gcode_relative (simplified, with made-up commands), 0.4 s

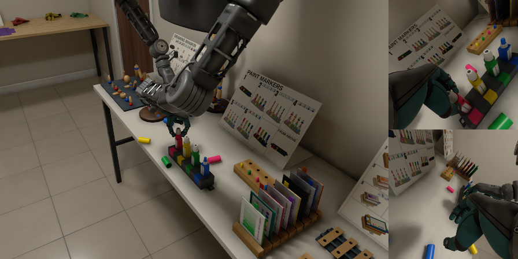R -80 -271 961, 0 0 -100, 26 96 0, 40, tips 15 19 124, 24 74 125, 6 75 125, -10 40 66. L 48 -78 912, 0 0 -100, 87 -48 0, 20, tips 16 -29 124, 24 -64 125, 6 -63 126, -11 -43 56. Base. Camera 683 706 1585, -57 -62 -54, -74 67 1

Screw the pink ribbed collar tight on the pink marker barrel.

T1 G91 G1 X0.0 Y0.0 Z0.0 A0.0 B0.0 C0.0 S40.6
T2 G91 G1 X0.1 Y1.0 Z1.6 A-0.4 B-0.2 C22.9 S34.7
T2 M100 (thumb) 0.3 7.8 0.2
T2 M100 (index) 0.4 -7.7 0.4
T2 M100 (middle) 0.0 -9.0 -0.6
T2 M100 (ring) 0.0 1.0 5.1
